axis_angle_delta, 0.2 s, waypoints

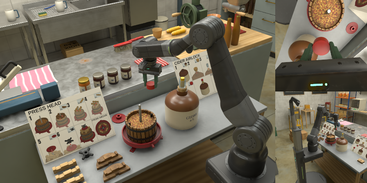R 596 173 1083, 0 0 -100, 74 67 0, 46. Base. Camera -474 692 1828, 77 -32 -55, -42 -90 -7

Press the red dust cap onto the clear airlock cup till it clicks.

position: 0.0 -5.2 1.1; rotation: -0.97 0.25 -0.06 0.3; gripper: 3.6
base: 0.0 0.0 0.0
